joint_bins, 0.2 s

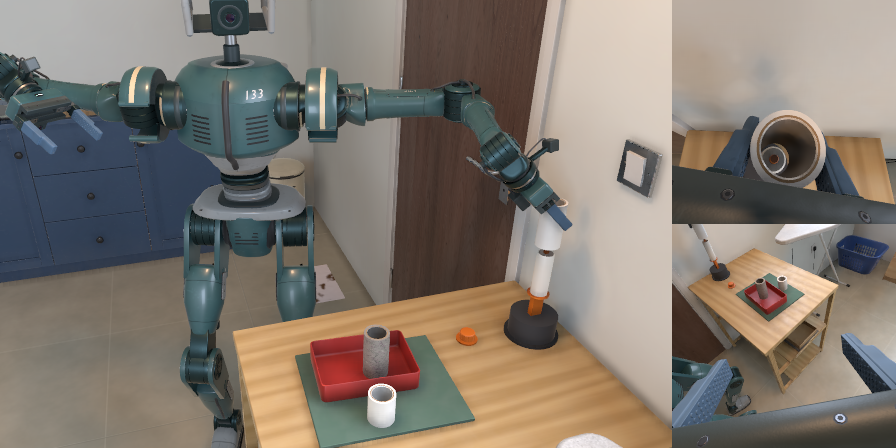R joints 73 103 -48 125 -36 64 -48, 336 -267 457, 35 75 -56, 93 -36 10, 110. L joints 36 94 -38 91 -130 93 97, 335 709 297, -11 69 -72, 99 16 0, 50. Torso joints 428. Base. Camera 1453 278 859, -89 -2 -46, -2 100 0

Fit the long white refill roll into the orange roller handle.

128 128 128 128 128 128 128 255 126 128 126 128 128 125 131 114 128 128 128 128
